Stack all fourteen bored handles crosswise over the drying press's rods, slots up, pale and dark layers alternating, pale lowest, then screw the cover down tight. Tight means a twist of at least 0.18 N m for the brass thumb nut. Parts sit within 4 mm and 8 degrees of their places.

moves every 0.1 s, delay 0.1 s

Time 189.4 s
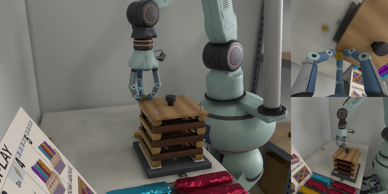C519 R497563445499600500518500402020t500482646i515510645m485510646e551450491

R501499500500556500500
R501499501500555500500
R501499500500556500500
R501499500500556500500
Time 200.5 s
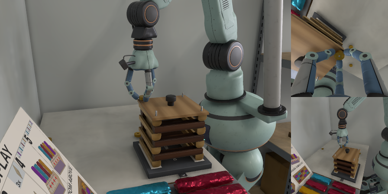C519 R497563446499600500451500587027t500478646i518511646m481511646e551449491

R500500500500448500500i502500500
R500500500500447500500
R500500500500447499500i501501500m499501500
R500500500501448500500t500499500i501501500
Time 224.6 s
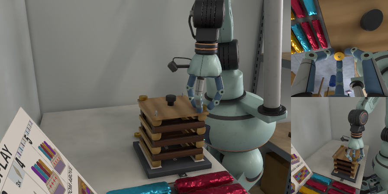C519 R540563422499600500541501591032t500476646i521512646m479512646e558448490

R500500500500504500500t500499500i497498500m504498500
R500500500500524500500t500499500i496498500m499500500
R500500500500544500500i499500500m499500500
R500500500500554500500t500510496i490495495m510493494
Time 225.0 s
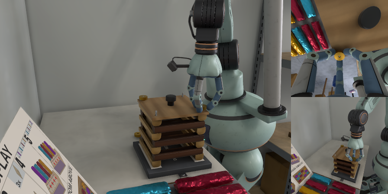C519 R540563422499600500554501584025t500479647i518510647m483511647e558448490

R500500499500556500500t500518492i480489488m522487488
R500500500500555500500t500524487i473485481m529483480
R500499500500556500500m527484482
R500499501500555500500t500522488m526485482
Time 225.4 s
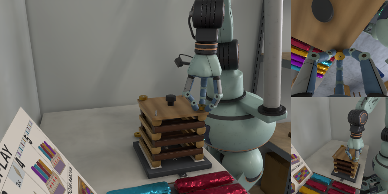C519 R540563422500600500598500518020t500482646i517509646m485509645e557448490

R500499501500556500500
R501499501500555500500
R501499500500556500500
R501499500500555500500
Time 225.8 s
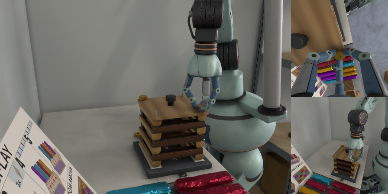C519 R540563422500600499579500439020t500482646i516509645m485509645e558448490

R501499500500555500500
R501499500500556500500
R501499500500556500500
R501499500500556500500
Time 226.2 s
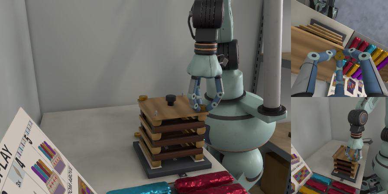C519 R540563422500600499509499400020t500482646i516509645m485509645e558448490

R501499499500556500500m526487483
R501499499500555500500
R500499499500556500500
R500499499500555500500
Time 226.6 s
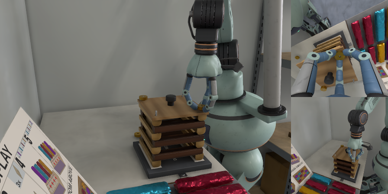C519 R540563422500600500432499427020t500482646i516509645m485509645e558448490

R500499499500556500500
R500499499500556500500
R500499499500556501500
R500499499500556501500
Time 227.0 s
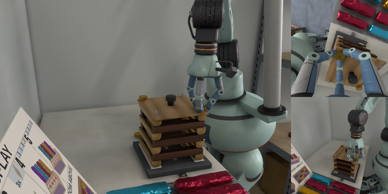C519 R541563422500600500400500491020t500482646i517509645m485509645e557448490

R499498499499556500500
R499498499499556500500
R499499499500556500500
R499499500500555500500
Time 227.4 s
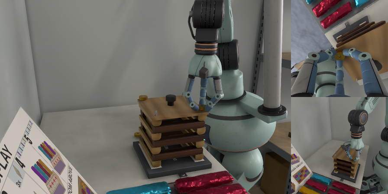C519 R541563422500600499434501575020t500482646i517509645m485509646e558448490

R499498500500552500500
R499498500500533500500
R499499500500512500500
hold
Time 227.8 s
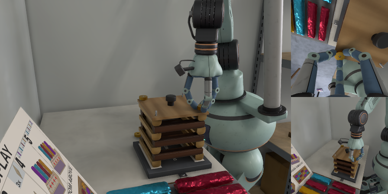C519 R541563422500600499497501600020t500482646i517509645m485509646e558448490

hold
Rt501516492i479489487m521490488
Rt500506498i492496497m508496497
R498498501t500499500i501500500m499500500
Rt500497500i503501500m497501500
hold
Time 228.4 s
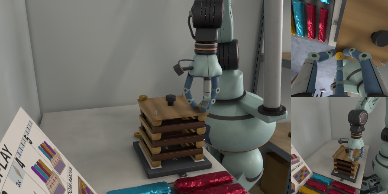C519 R541563422500600499499501600022t500481646i517509646m484510646e558448490

Ri502501500m500501499
Ri500501500
hold
R500500500501496500500
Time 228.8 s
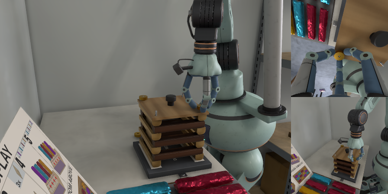C519 R540563422500600499498501600027t500479646i519511646m481511646e558448490

R500500500500477500500
R500501500500456500500t500500499
R500500501500447500500m502500499
R500500500500444500500m501500500
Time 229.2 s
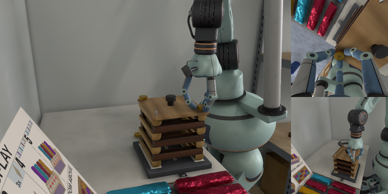C519 R540563422500600500456500590027t500479646i519511646m482511646e557448490

R500500500500445500500
R500500500500445500500t500501500
R500500500500445500500
R500500500500444500500
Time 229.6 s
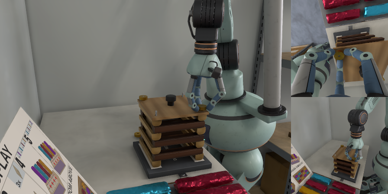C519 R540563422500600500404500527027t500478645i519511646m482511646e558448490

R500500500500445499500
R500500500500444499500
R500500500500444500500t500499500i501500500m499500500
R500500500500445500500m498500500
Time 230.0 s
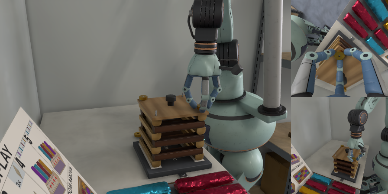C519 R540563422500600500410500456027t500479645i519511646m482511646e558448490

R500500500500445500500
R500500500500444500500t500499501
R500500500500444500500i501501501m499500501
R500500500500444500500
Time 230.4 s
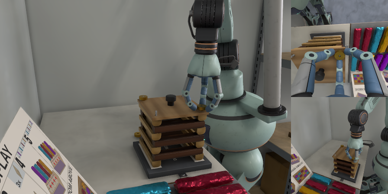C519 R540563422499600499482499402029t500477646i520511646m481511646e558448490

R500500500500444500500
R500500500500444500500t500499500m499500500
R500500500500445500500
R500500500500444500500
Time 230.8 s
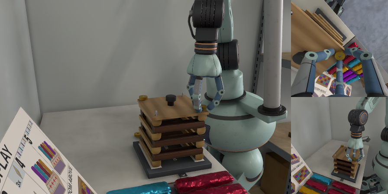C519 R540563422499600499561500420031t500476646i521512647m480512647e558448490

R500500500500444500500
R500500500500445500500
R500500500500445500500
R500500500500444500500
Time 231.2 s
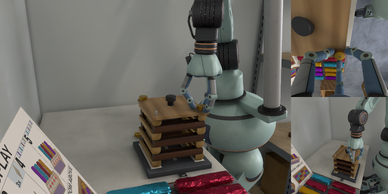C519 R540563422500600499600500492032t500476646i521512647m479512647e558448490

R500500500500444500500
R500500500500444500500
R500500500500445500500
R500500500500448500500
